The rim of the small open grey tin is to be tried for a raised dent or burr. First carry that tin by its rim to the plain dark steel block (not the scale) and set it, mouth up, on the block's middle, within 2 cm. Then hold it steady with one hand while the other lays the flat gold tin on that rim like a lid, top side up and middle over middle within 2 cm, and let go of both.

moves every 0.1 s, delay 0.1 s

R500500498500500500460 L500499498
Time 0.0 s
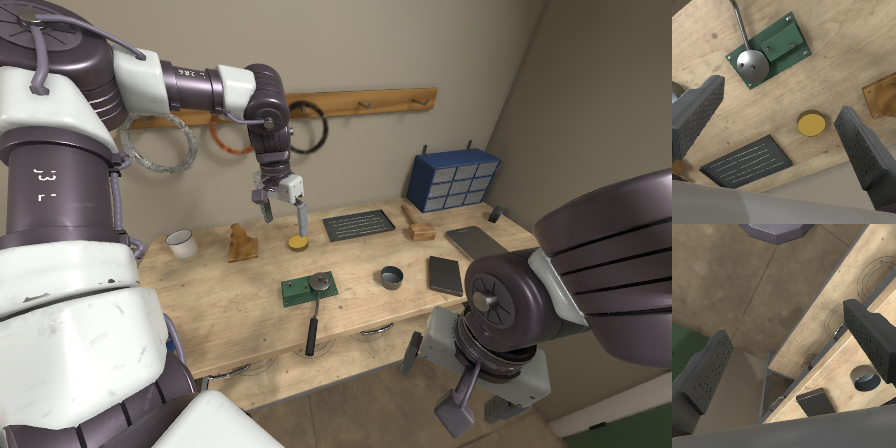C537 R537597279500600500413500550104e592505263 L465590366500600500413500550104e422502324

R501503505501504501460 L494500499501504500500
R502508514502510503460 L484502500503510500500
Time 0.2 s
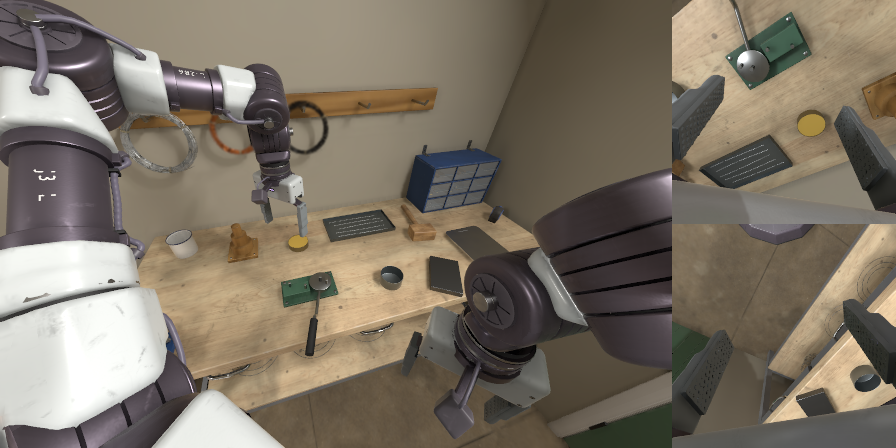C537 R537597279500600500413500550101e592505263 L465590366500600500414500550104e422502324

R502512523504515504460 L475503500505515500500
R502515527504518505460 L470504500506517500500
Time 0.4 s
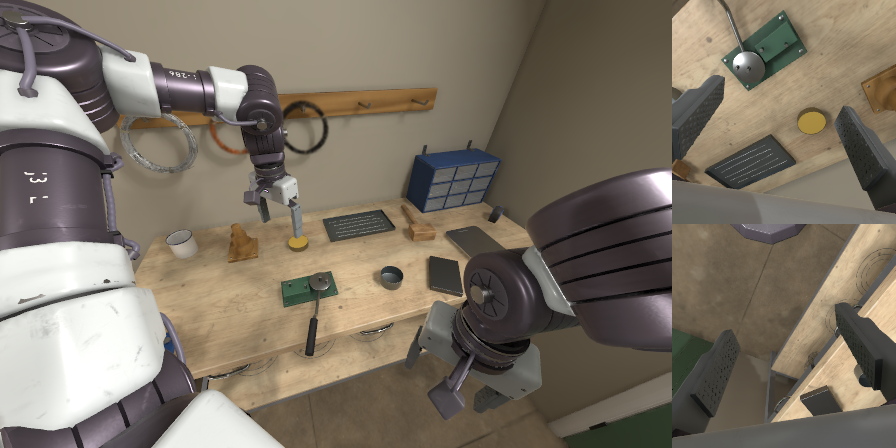C537 R537600284497600502420496559080e594509265 L459591367500600503420498560104e417503322

R502516529504519505460 L469504501506519500500
R503516530504519506500 L470505501506519501500
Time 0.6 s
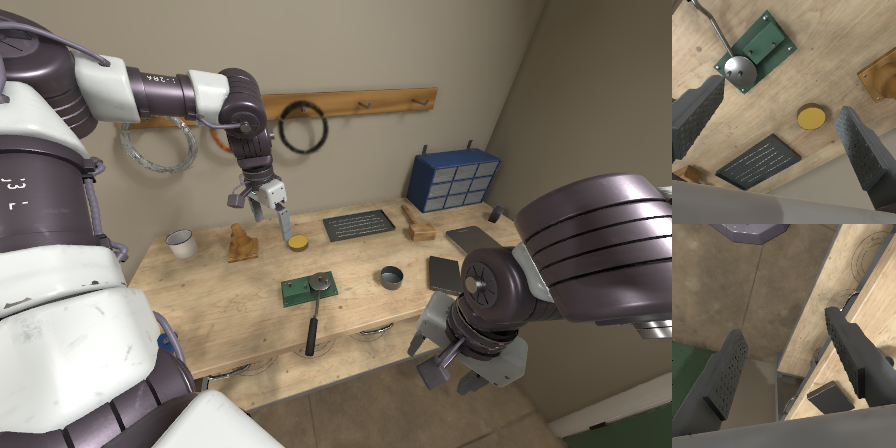C537 R538602288495600505426493567066e595511266 L455592367501600507426496567104e414504321

R503515530504519506500 L472505502506519501500e477508488
R504515529504520506500 L473505502506519502500e480504487
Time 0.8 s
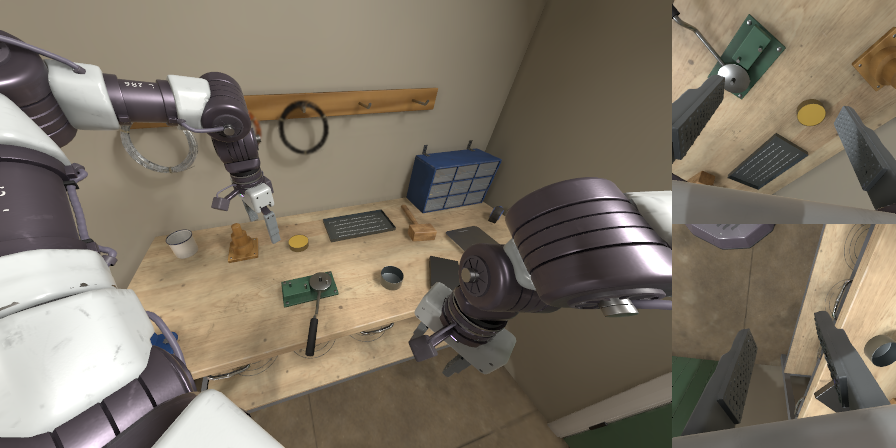C537 R538606295491599508436488576048e597515267 L449593368502599510436493576104e408506318

R503515529503519507500 L475505503506519502500e482505488
R503515529503519507500 L476506503506518503500
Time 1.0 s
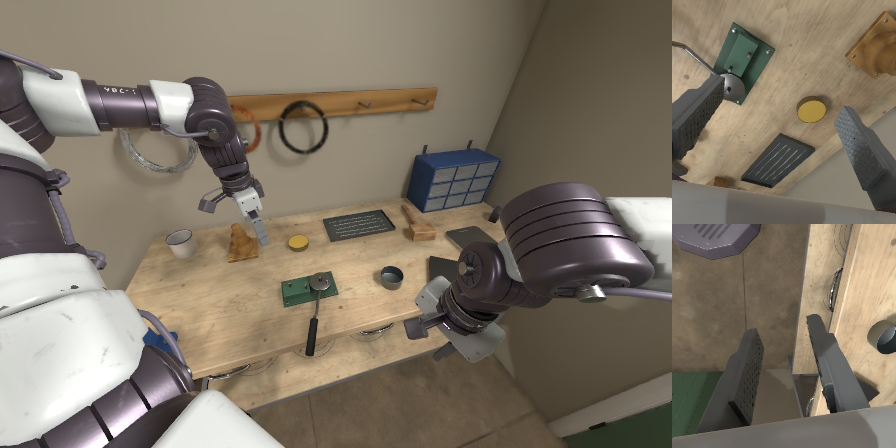C537 R539609301489599511447484584040e599520268 L443594369503599514447489584104e403508315

R503516529503519507500 L478507503506518503500
R502515530502519507500 L480508504506518503500
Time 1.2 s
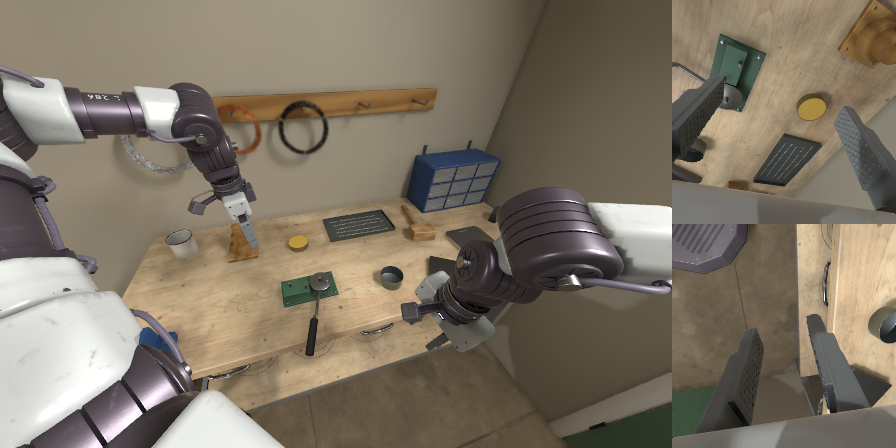C537 R540613309485598515463480591040e601527269 L438596370503598519461484591104e396511312

R502515530502519508500 L482508505507519503500
R503515530502519509500 L484508505507519504500
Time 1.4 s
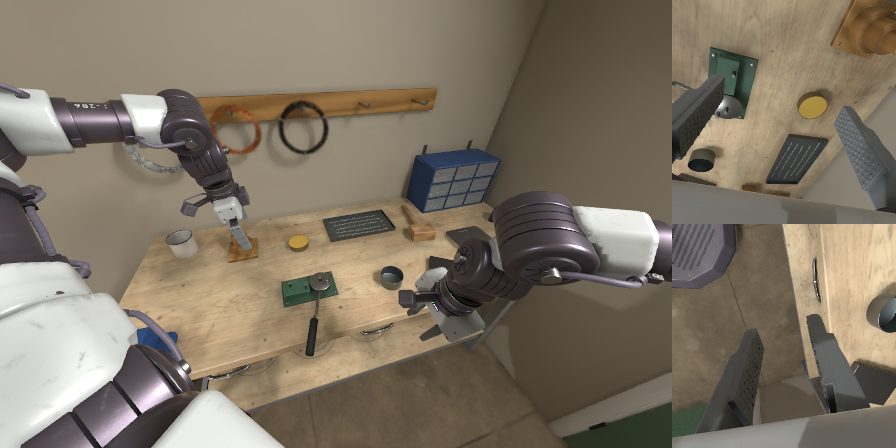C537 R540616315482597518476478595040e602531270 L434598371504597523474479594104e393514310

R503515529502518509500 L485508505507518505500
R503515529501518509500 L487508506507518505500
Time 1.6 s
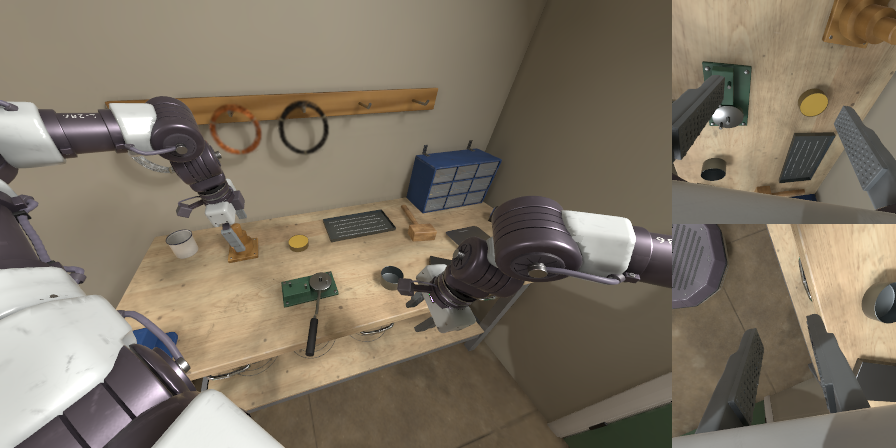C537 R541619320479596521487476596040e603534270 L432600372505596526484475596104e391516309

R503515529501518509500 L489509507507518505500
R503515529500518509500 L490510507507518505500
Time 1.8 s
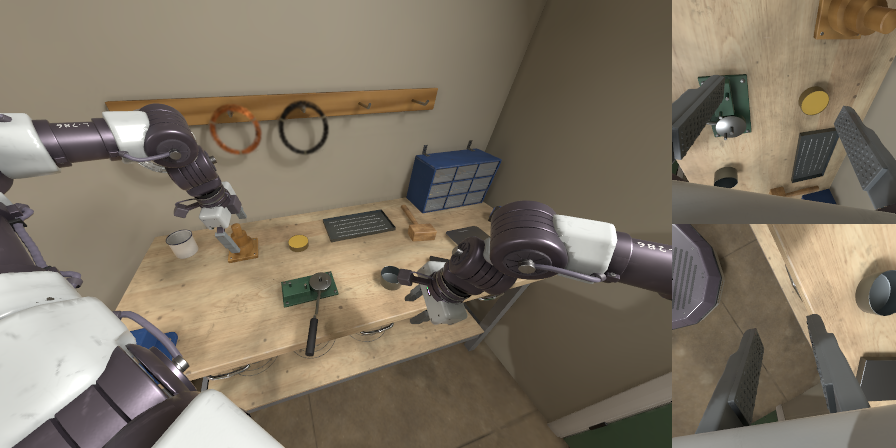C537 R541623327475594525504476597040e604541271 L429602375505595531500469595104e387521307

R502514529500518510500e499520504 L491510507506518506500
R502514529500518510500 L493511507507518506500
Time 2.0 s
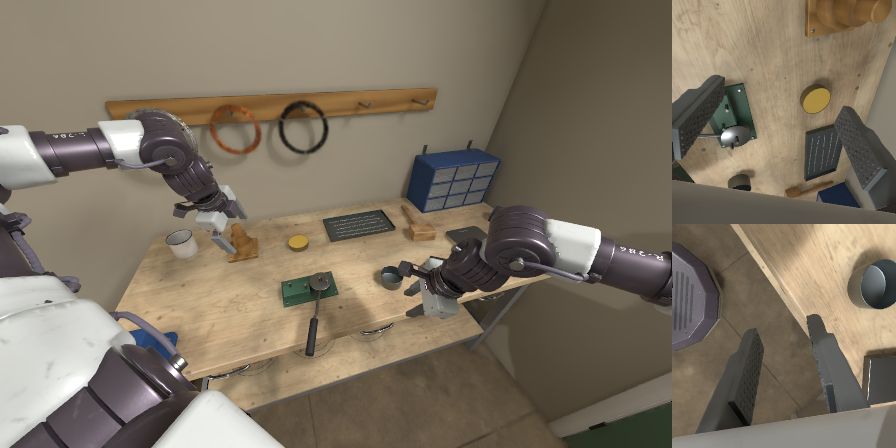C537 R542626333472592527518477596040e604545272 L427604376506594534514465593104e385524306

R503514529500517510500 L495511508507517507500
R503514529500517510500 L498511509507517507500
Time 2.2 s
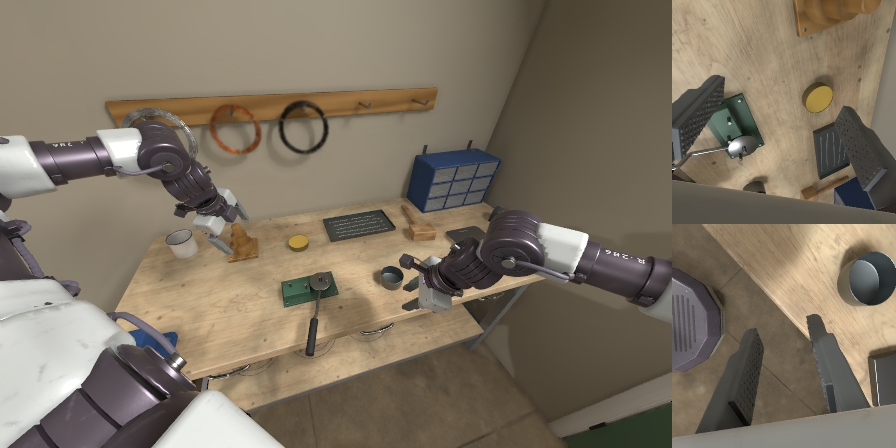C537 R543629339470590530531479593040e603549273 L426607378507592538527462588104e383527306

R503514529500517511500 L499511509507517507500
R502514530499517512500 L501512510507517507500
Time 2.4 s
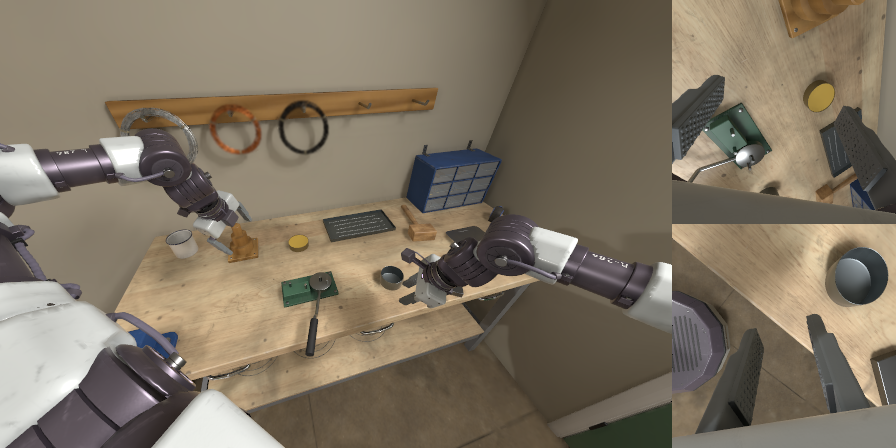C537 R543632346467588534543482588040e603554274 L425609381507591541539459583104e382529306

R502514530498517512500 L502512510507517507500
R502514530498517512500 L503513510507517508500
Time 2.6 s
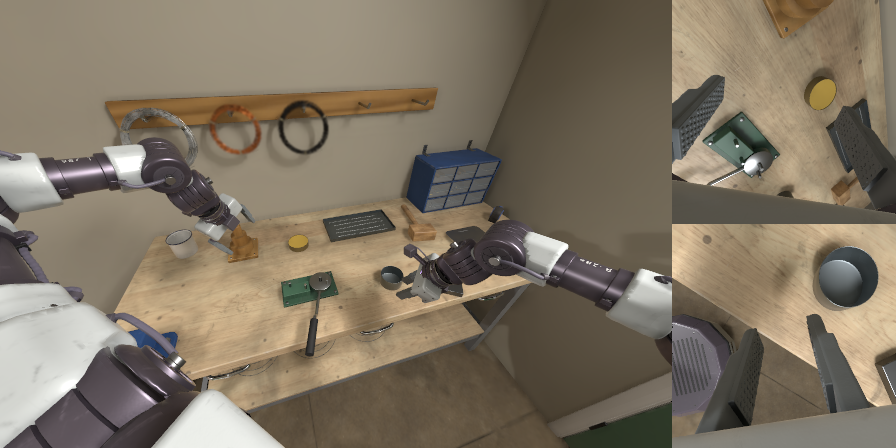C537 R544635352464586536555488583040e601558275 L426612383508589545551458575104e382531307

R500517529498515511500 L505513511508516508500
R498521529498514510500 L506513511507515508500
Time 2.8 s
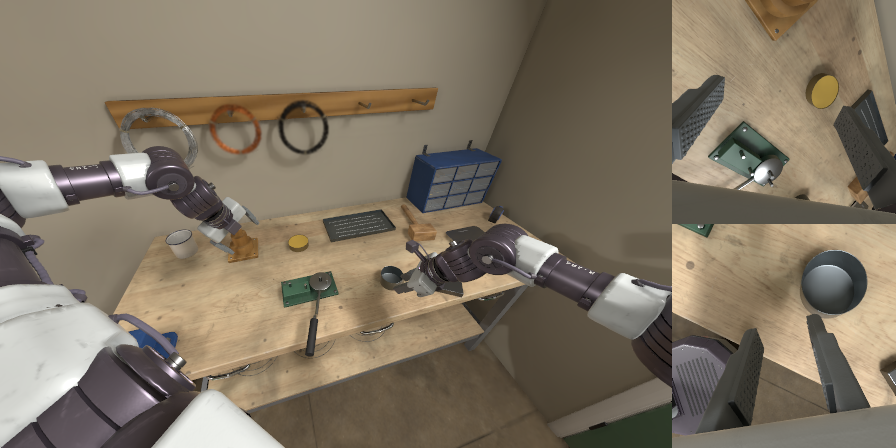C537 R544638357462584538562493578040e600561275 L426614385508588548559457569104e382533307

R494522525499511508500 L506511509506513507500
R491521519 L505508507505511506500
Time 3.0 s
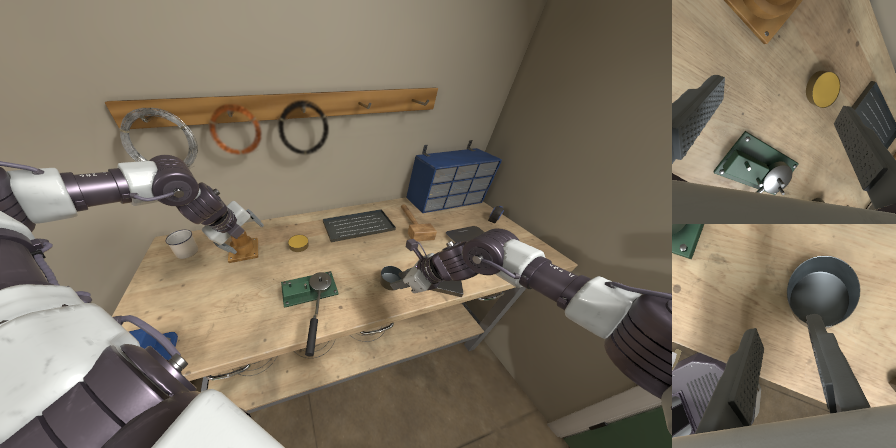C537 R543644364460582541571499571040e594568278 L428618388508586551570458558104e382536309

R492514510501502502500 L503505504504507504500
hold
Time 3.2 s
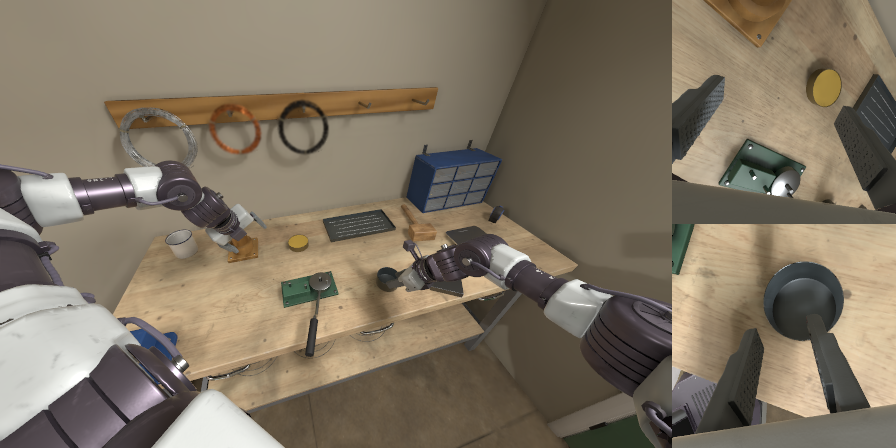C537 R542647366459581542571500570040e593569279 L429619389509585553574459554104e382537309

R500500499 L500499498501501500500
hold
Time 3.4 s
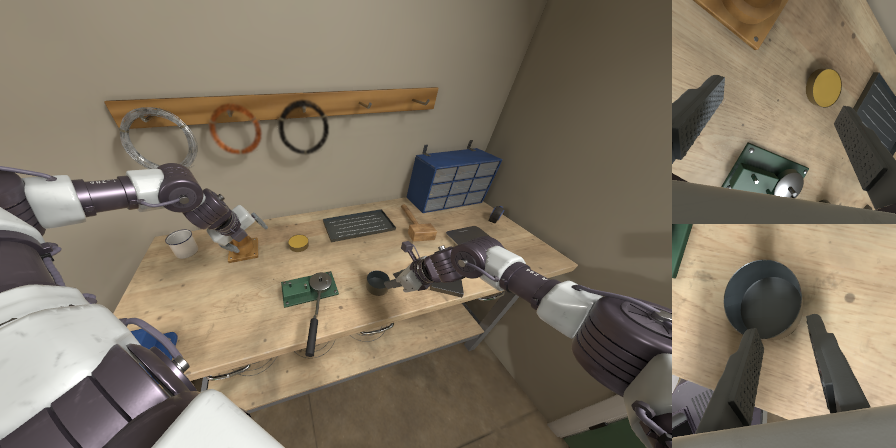C537 R541648367459581542572500570040e591571280 L429619390509584553575459552104e382538309

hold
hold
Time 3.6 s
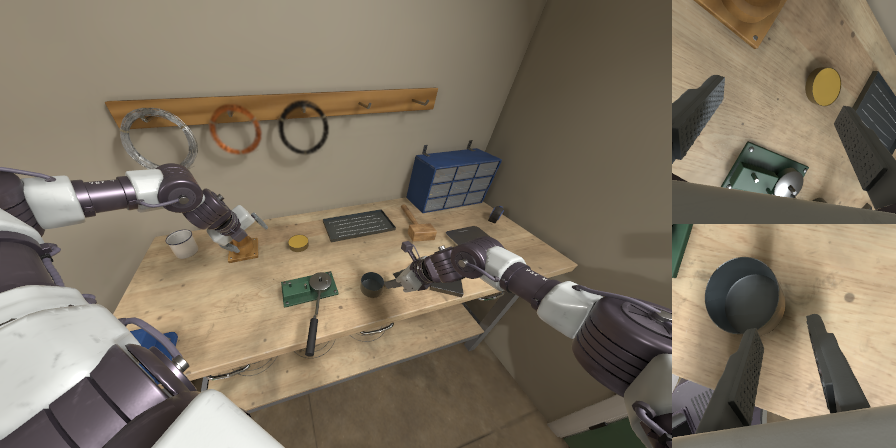C537 R541648367459581542572500570040e591571280 L429619390509584554575459552104e382538309

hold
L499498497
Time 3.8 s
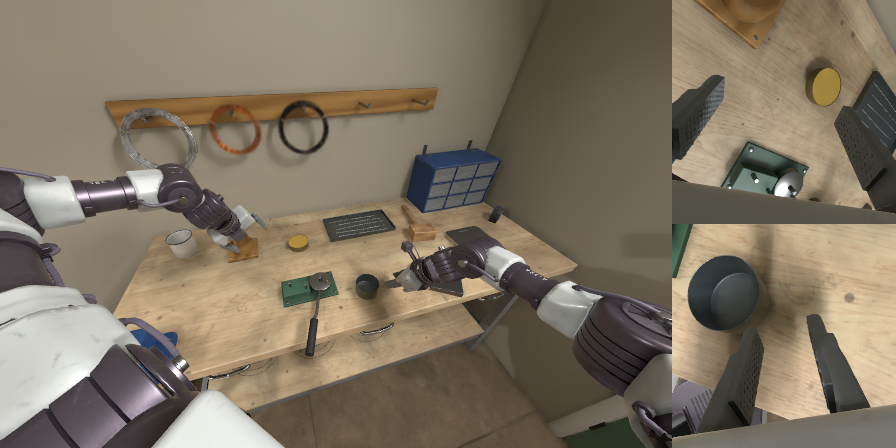C537 R541648367459581542572500570040e591571280 L429619390509584553575459552104e382538309

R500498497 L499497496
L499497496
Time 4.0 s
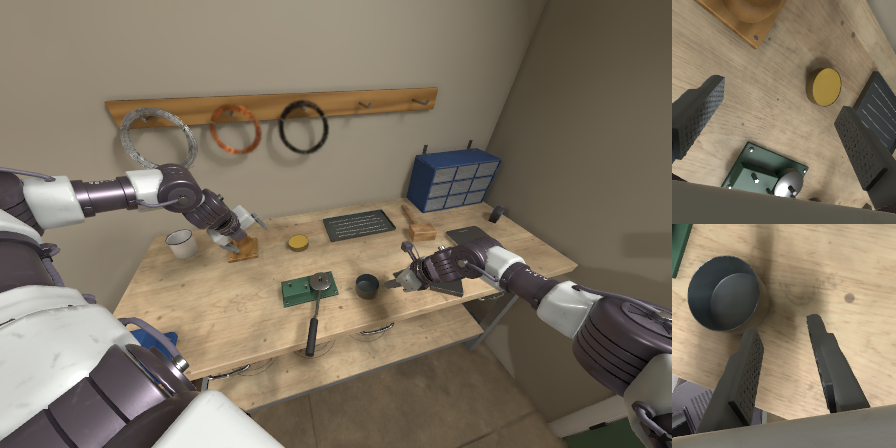C537 R541648367459581542572500570040e591571280 L429619389509584553575459552104e382538309

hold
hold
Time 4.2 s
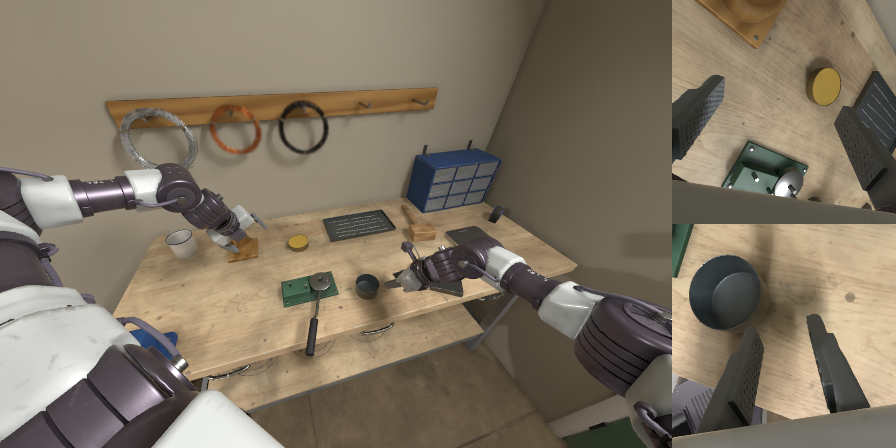C537 R541647367459581542572500570040e591571280 L429619389509584553575459552104e382538309

hold
R494497495 L487497496502503502500e498490493
R488495491 L473496494503506504500e495478484
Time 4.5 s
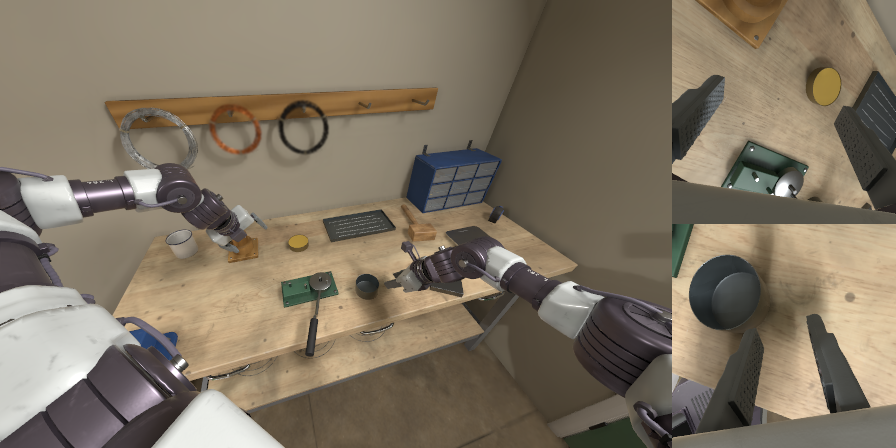C537 R541647366459581542572500570040e592571280 L429619389509584554575459552104e382536308

R482492486 L460494493504509506500
R478490483 L454496492505511507500
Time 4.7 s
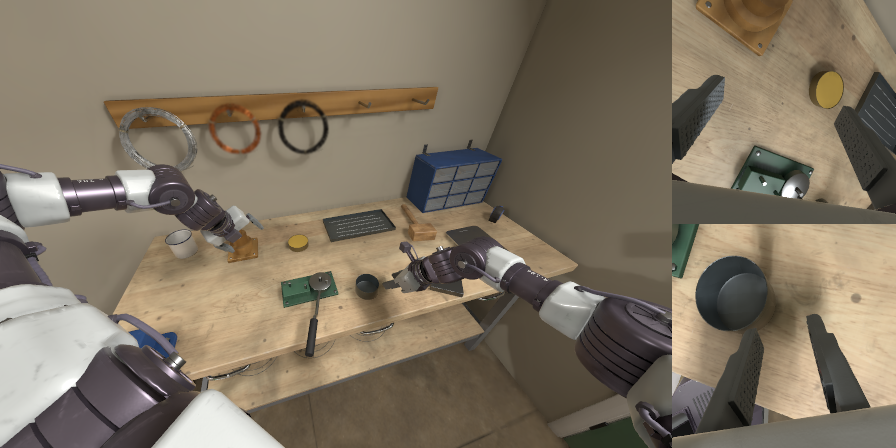C537 R539647365459581542572500570040e592571279 L424619388509583555578460548104e381533305

R476491482 L458499495506513508500
R474492483 L466502499507514509500
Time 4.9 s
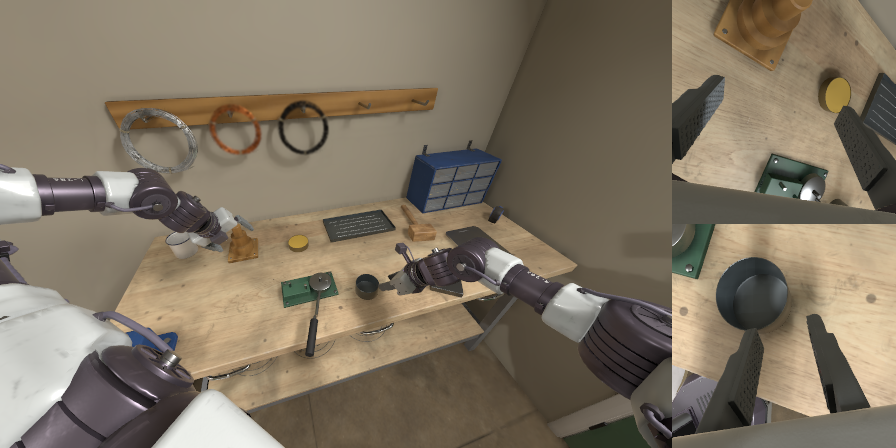C537 R533645362459581542572500570040e593571279 L413618387509581557584463539104e379525299

R475495485 L482506504507514510500
R475498488 L496509508507513510500
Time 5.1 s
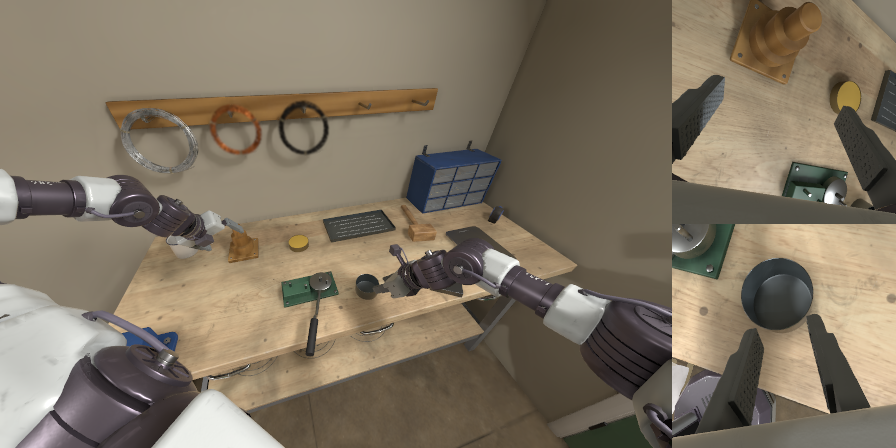C537 R528643359459581542572500570040e593571280 L407619388510579560590467528104e379525298

R479502492 L511513512507513510500
R484507497 L522516514507512510500
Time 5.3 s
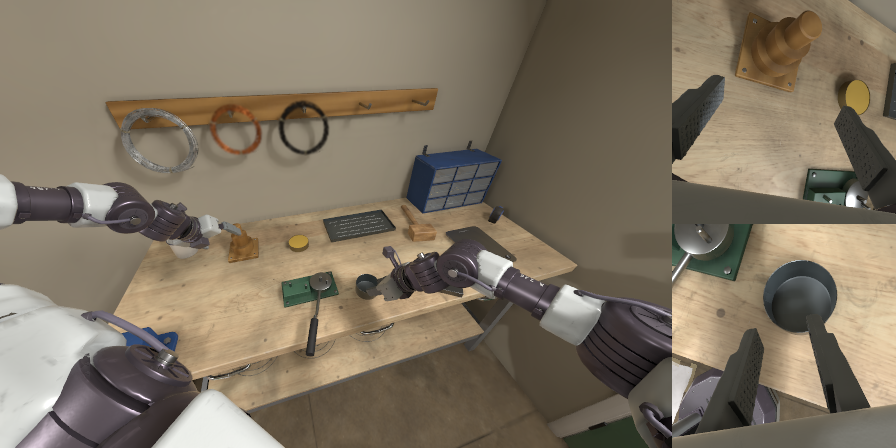C537 R525643357459581542572500570040e592571280 L407620390511577562593471521104e379526298

R489510501 L526515514506510509500
R493509503 L525512511504507506500
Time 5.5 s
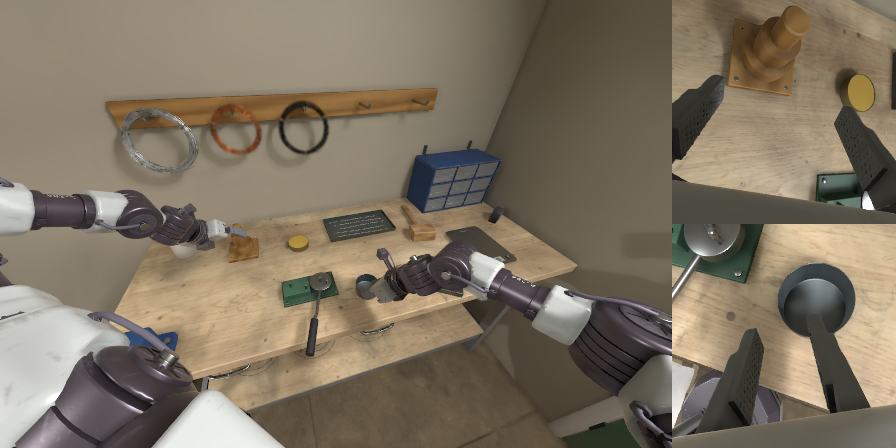C537 R520645357459581542572500570040e589573281 L412625393511575566597478509104e379534303

R496505502 L517506507503504504500
R498502500 L508502502
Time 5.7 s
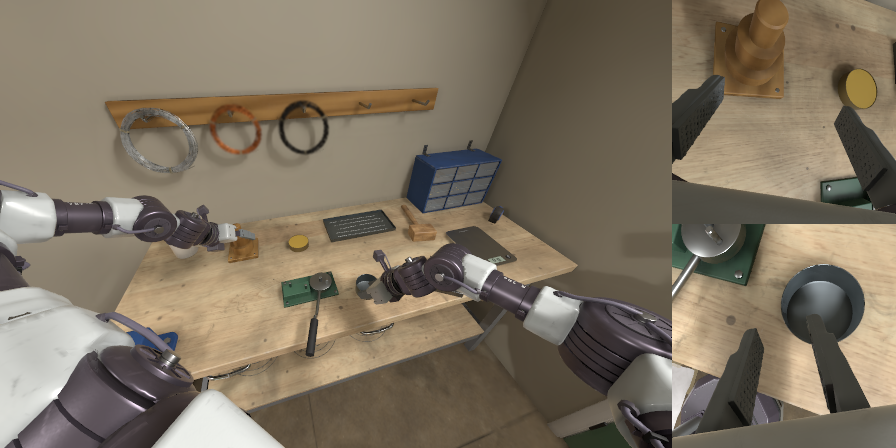C537 R519647357459581542572500570040e588574281 L417627396511573567598481504104e379539304

hold
hold
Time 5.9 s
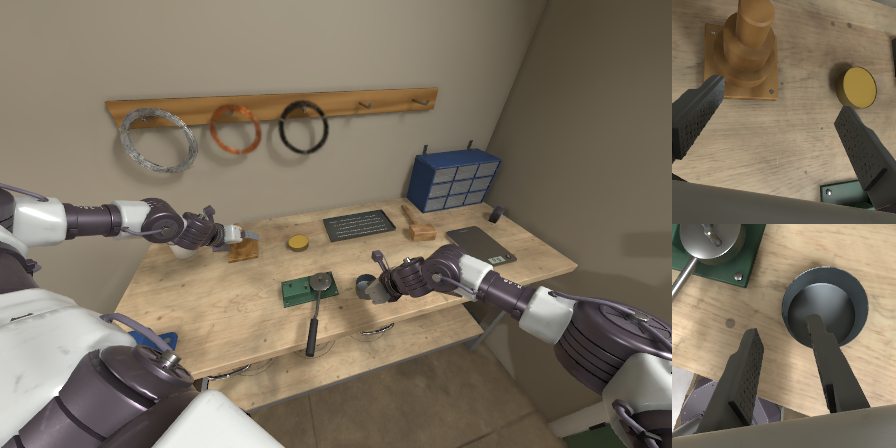C537 R519647358459581542572500570040e588574281 L418628396511573568598483503104e379539304

hold
hold
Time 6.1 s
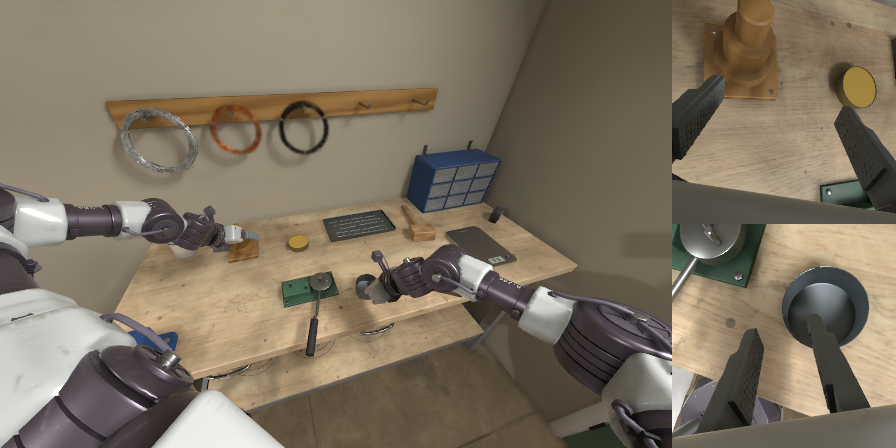C537 R519648358459581542572500570040e587574282 L418628396511573568598482503104e379539305

hold
R501499498 L501498499
hold
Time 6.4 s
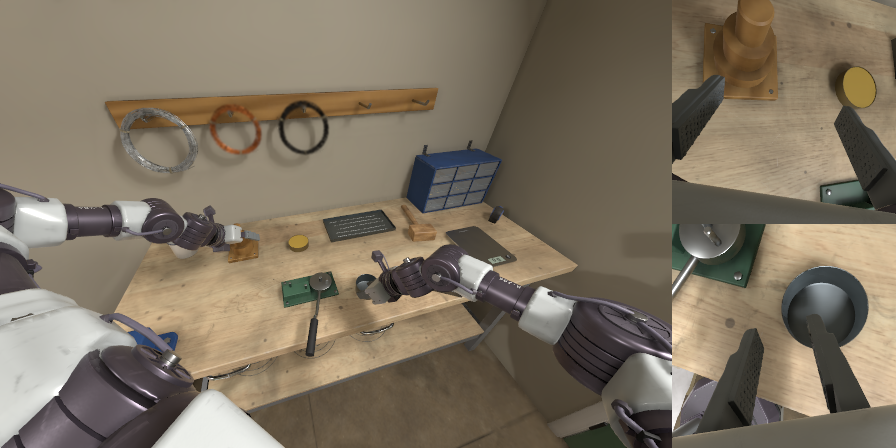C537 R519648358459581542572500570040e588574282 L418628396511573568598482503104e379539304

hold
R501499499
hold
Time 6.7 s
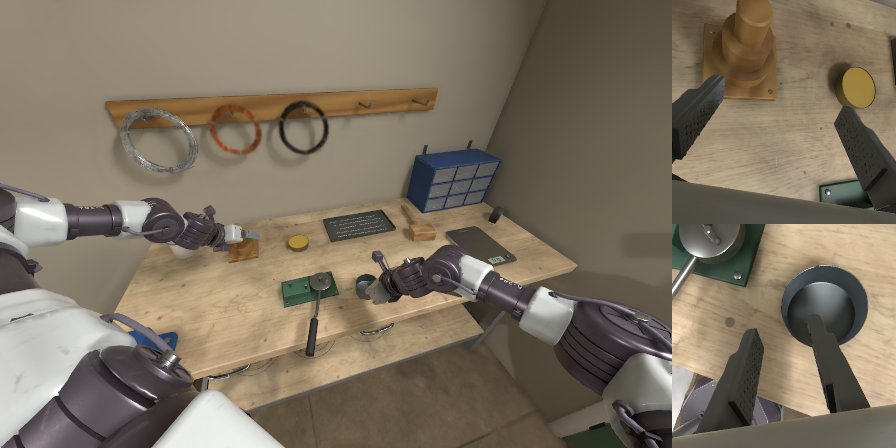C537 R519648358459581542572500570040e588574282 L418627396511573568598482503104e379539305

hold
R496507503
R492515507
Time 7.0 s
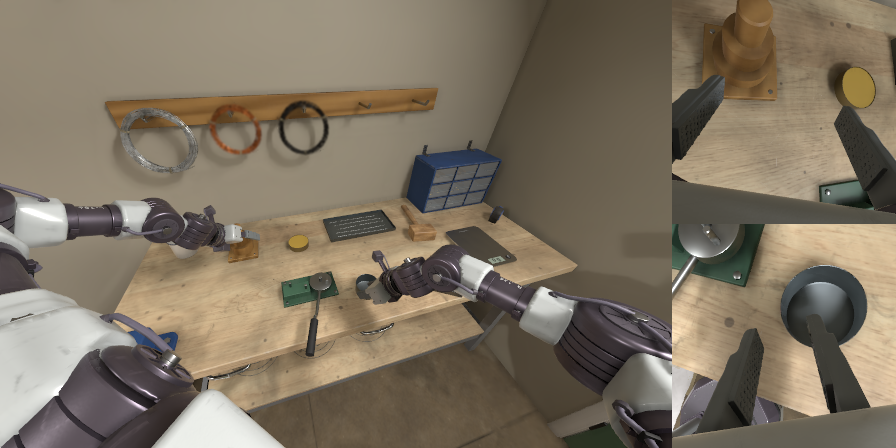C537 R519648358459581542572500570040e587575282 L418627396511573568598482503104e379539305

R491518509
R492515509500500499500
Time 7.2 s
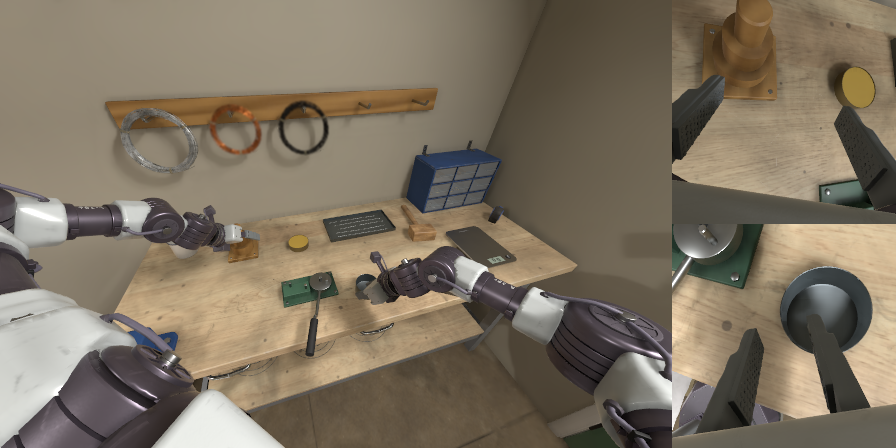C537 R517652360459581542572500570040e583577283 L418627396511573568598482503104e379539305

R494512506
R495509503 L501499498
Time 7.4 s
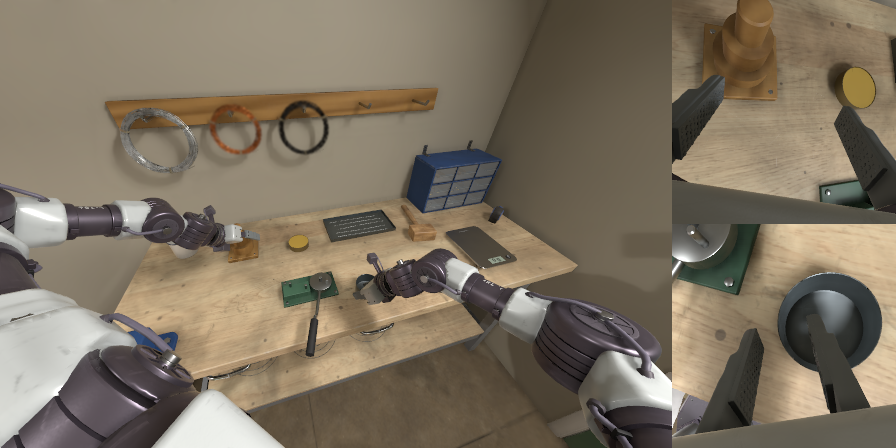C537 R516654361459581542572500570040e581577284 L418627396511573568598482503104e379539304

R498504501
hold
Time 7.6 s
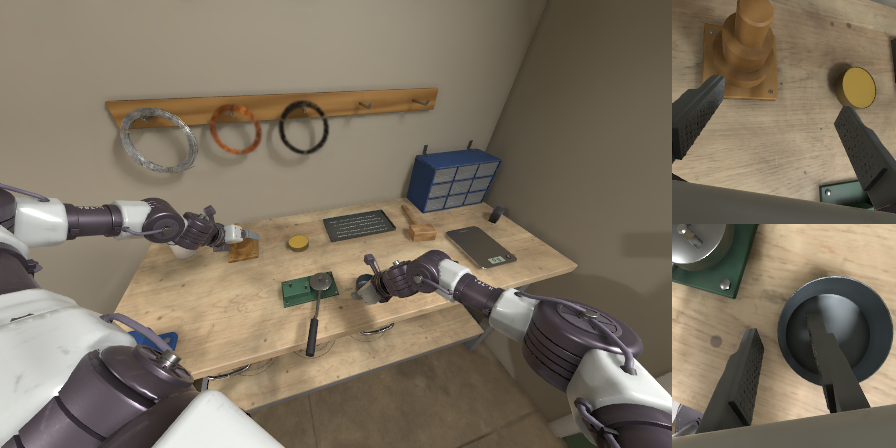C537 R515657363459581542572500570040e579579285 L418628396511573568598482503104e379540304

hold
hold
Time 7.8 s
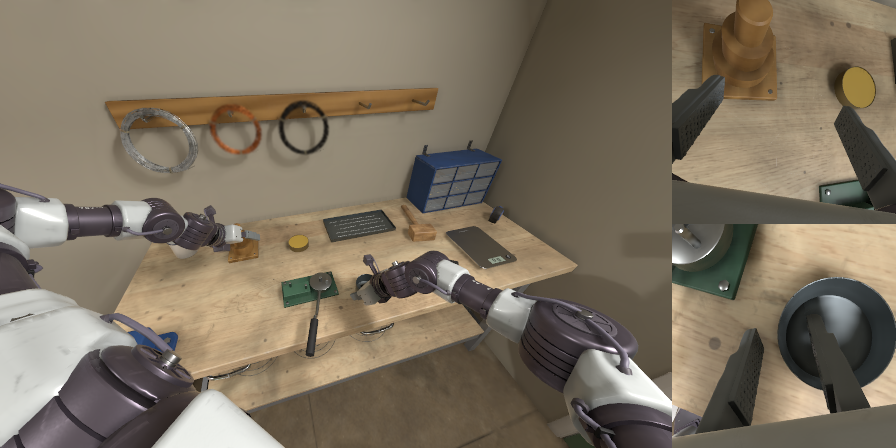C537 R515657363460581542572500570040e579579285 L418628396511573568598482503104e379540305

R500499499500500500460
hold
hold
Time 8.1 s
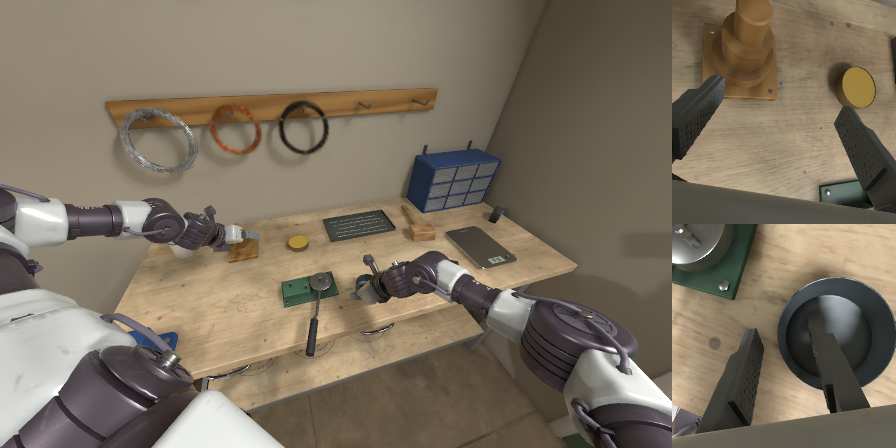C537 R515657363460581542572500570040e579579285 L418628396511573568598482503104e379540305

hold
hold
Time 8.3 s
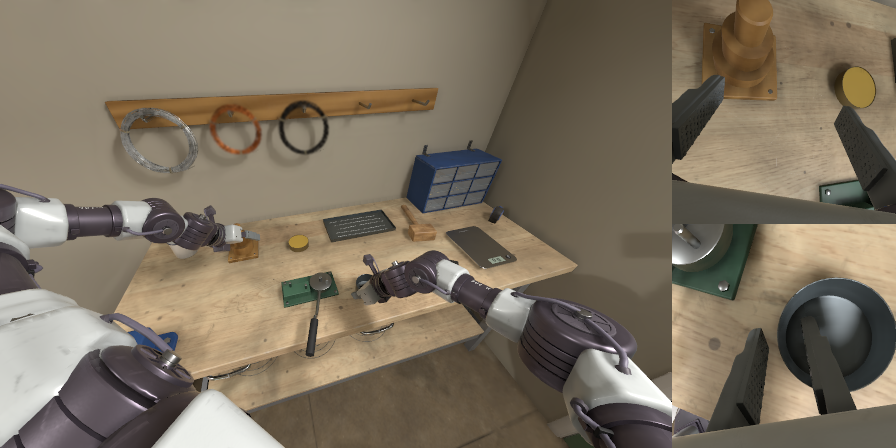C537 R515657363460581542572500570022e578579285 L418628396511573568598482503104e379540305

hold
hold
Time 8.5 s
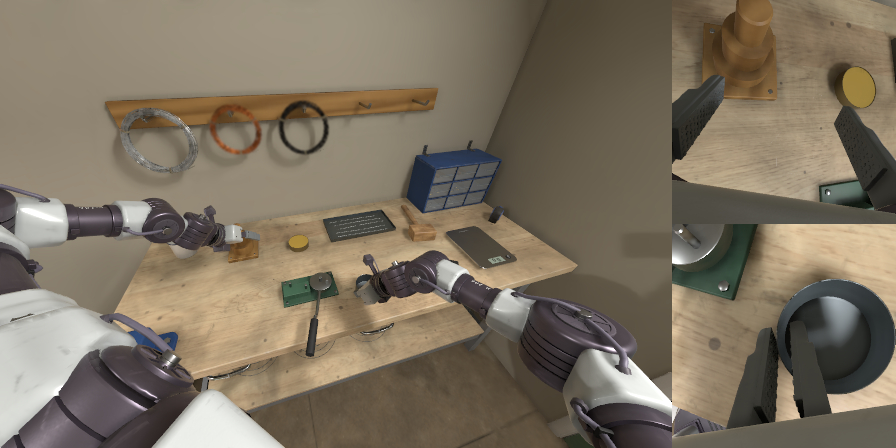C537 R515657363460581542572500570009e578579285 L418628396511573568598482503104e379540305

hold
hold
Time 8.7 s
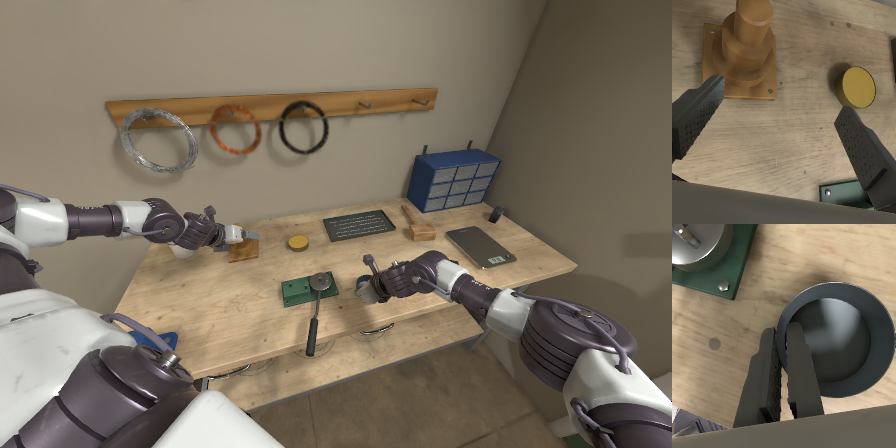C537 R515657363460581542572500570007e578579285 L418628396511573568598482503104e379540305

hold
hold
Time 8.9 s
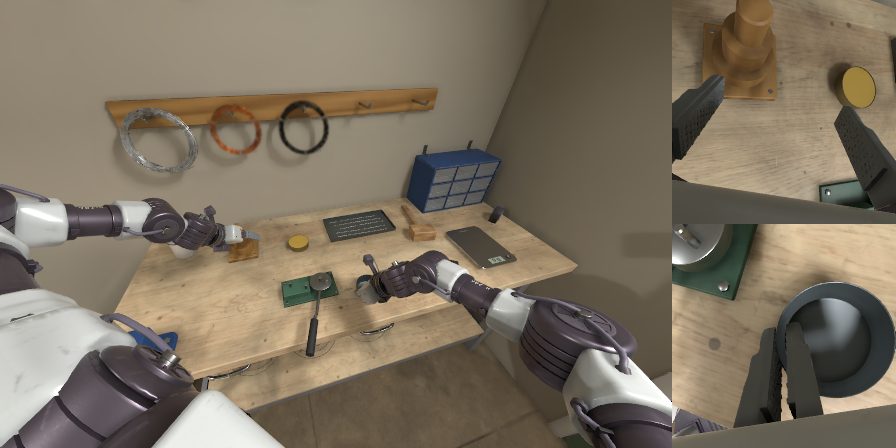C537 R515657363460581542572500570007e578579285 L418628396511573568598482503104e379540305

hold
R501482499 L508502502501502501500
R505466499500501500500 L516505506501503502500
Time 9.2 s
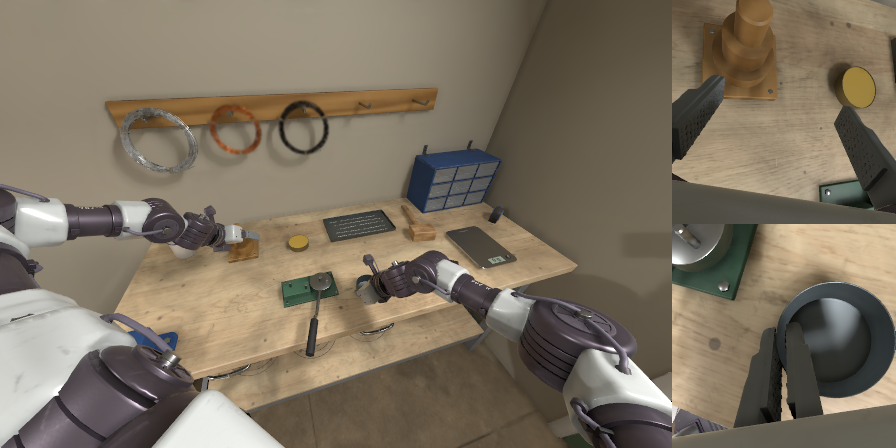C537 R515657363460581542572500570007e579578285 L418628396511573568598483503104e379541305

R518458504500504500500 L524509508502504503500
R532465508499507500500 L527510509503505504500
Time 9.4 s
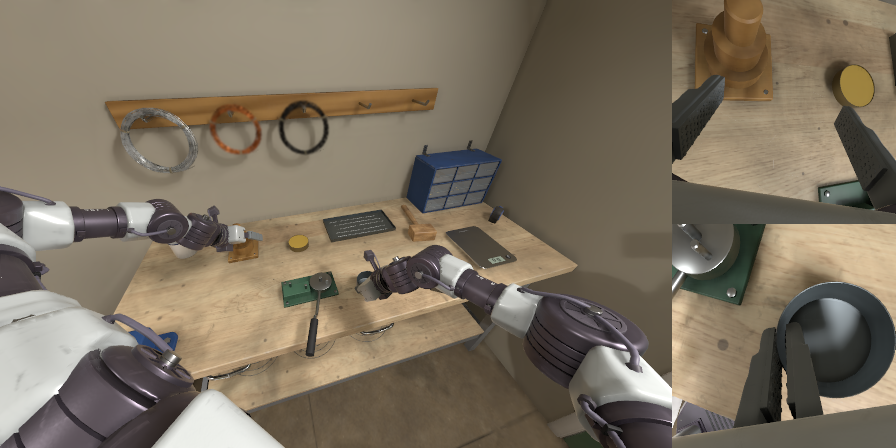C537 R515650363460581542572500569007e580575285 L421629398511573568599484501104e379543306

R545476512499510500500 L530511510503505504500
R552487514499511499500 L530510511503504504500
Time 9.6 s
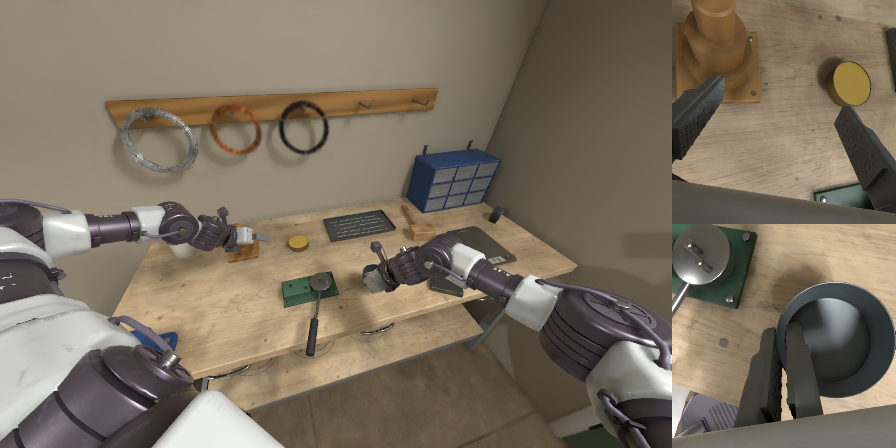C537 R521643365462582544575500566007e584570284 L426631400512572569599486497104e380551308

R556495514499512499500 L531510511503504504500
R555498514500513500500 L531510511502504504500
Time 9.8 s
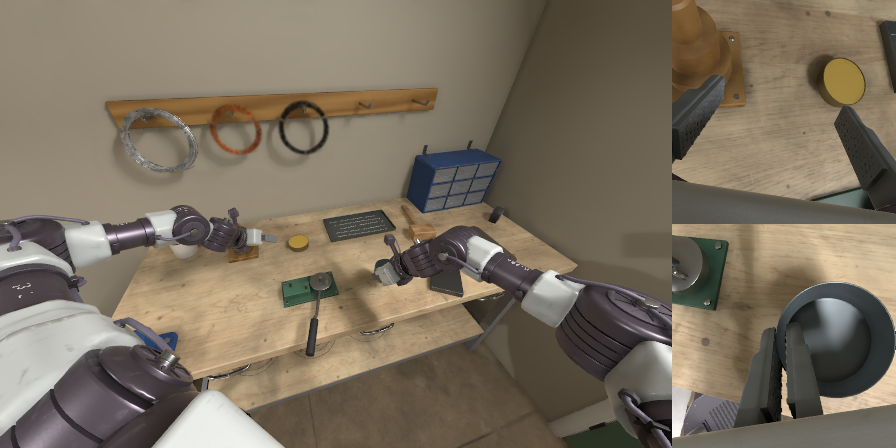C537 R534640368467582546581500559007e589567282 L433634403512571570599490493104e382565311

R556499515500513500500 L530510510502504504500
R555499515501513499500 L530509510503503503500
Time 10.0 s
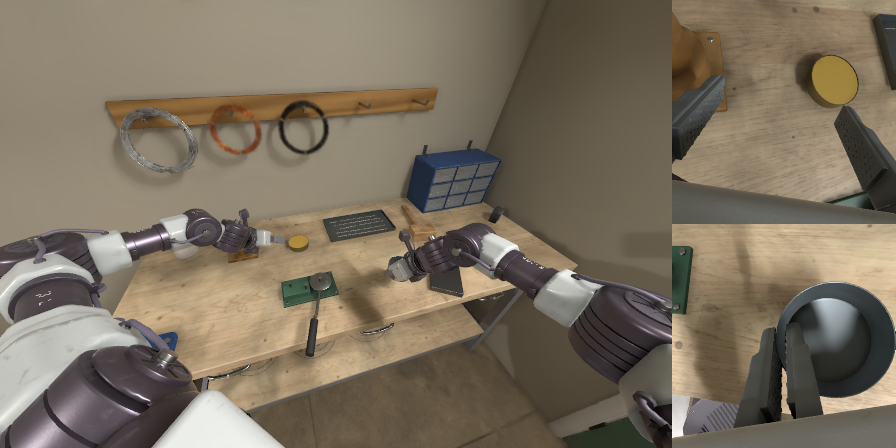C537 R542640371470582548585500553007e590567281 L438636404512570570599492491104e384569312

R555498515501513499500 L530510510503503503500
R554499514501513500500 L530510510502503503500
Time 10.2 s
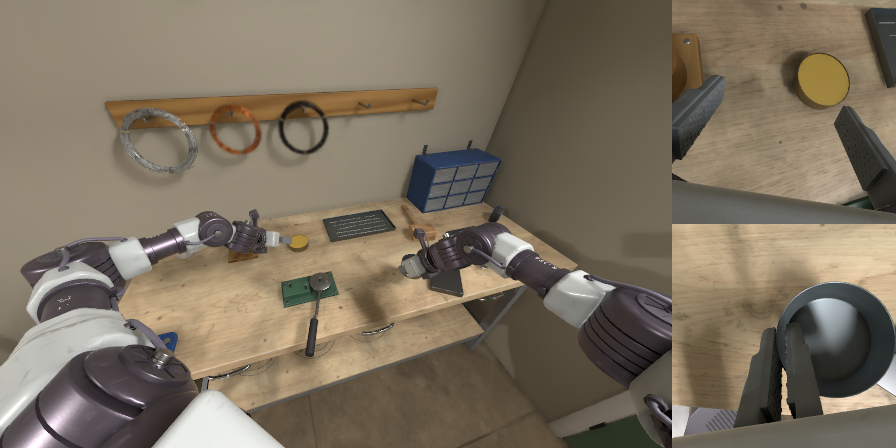C537 R556640375476582551590500543007e592567280 L445639407512569571599495488104e390579315

R555500515501513500500 L528510510502503503500
R554502514502512500500 L526510511502503503500
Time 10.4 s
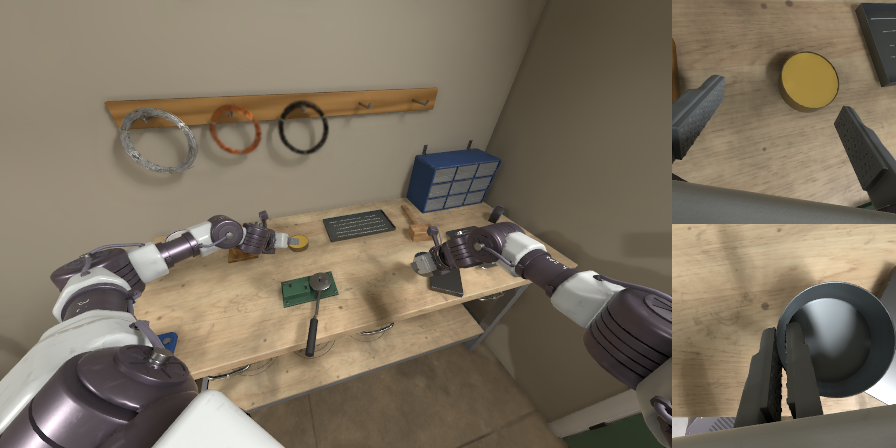C537 R567640378480582553594500535007e593567280 L452641410512568572599497486104e394585318

R548509513502511500500 L519512512
R540517509502509500500 L513512514
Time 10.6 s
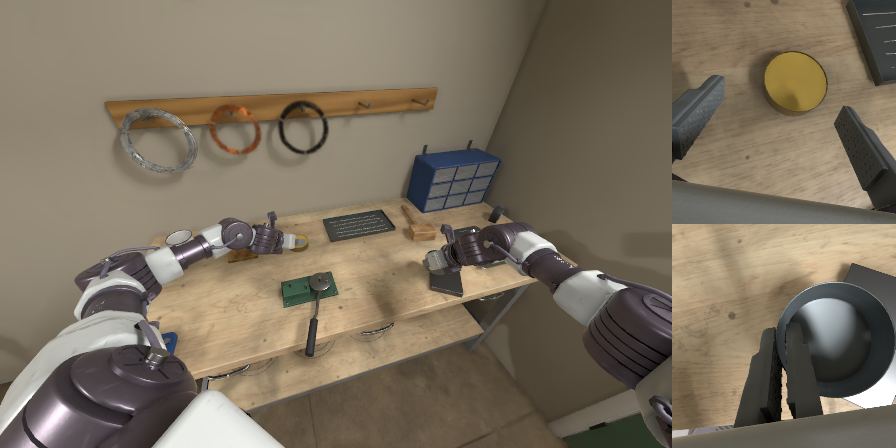C537 R575641380483582555596500529007e592567280 L455643411512568572599499484104e396587318

R522522505501506500500 L506512512
R508522501 L503509510
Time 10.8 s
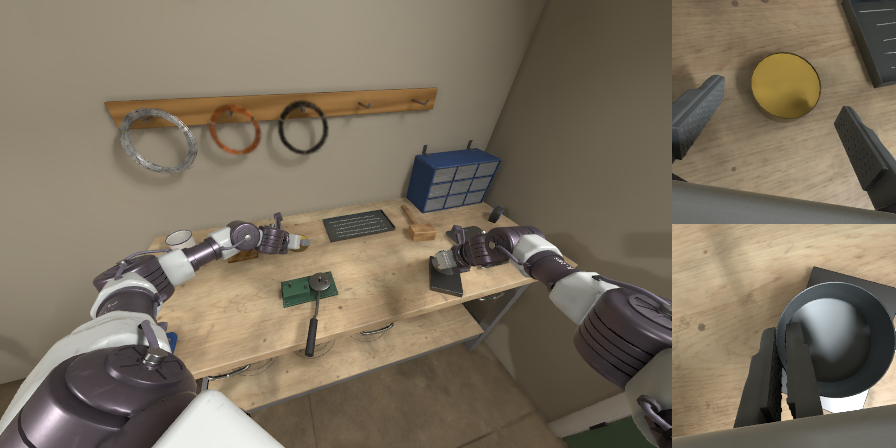C537 R585645383487581557598500522007e588570282 L458646415512568572599500484104e401591321

R500514498 L500505505
R499504497501500500500
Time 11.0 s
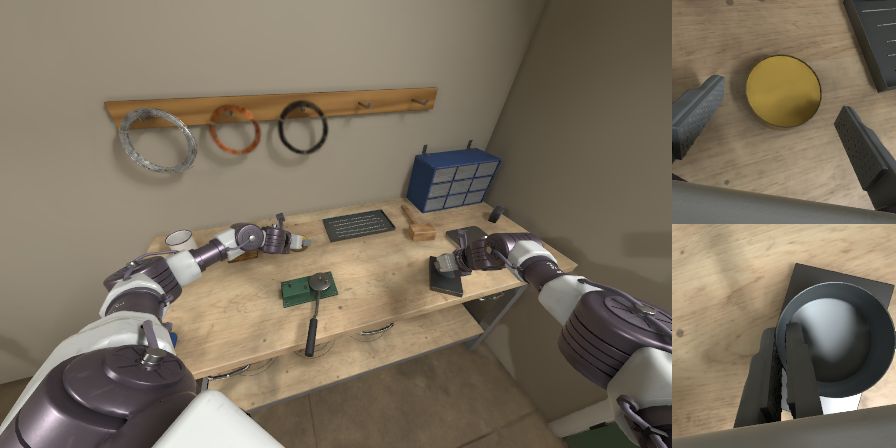C537 R586649383488581557598500520007e586572282 L459648417512568572599500483104e402592321

hold
hold
